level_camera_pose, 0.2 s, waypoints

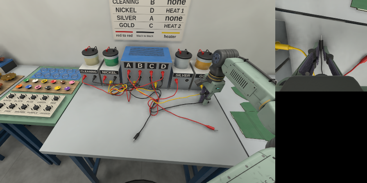R 351 482 471, 2 100 0, 7 0 -100, 11. Base. Camera 1301, 0 66 75, 100 0 0
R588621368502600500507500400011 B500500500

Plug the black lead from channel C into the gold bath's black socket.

R587613368502600500508500400000
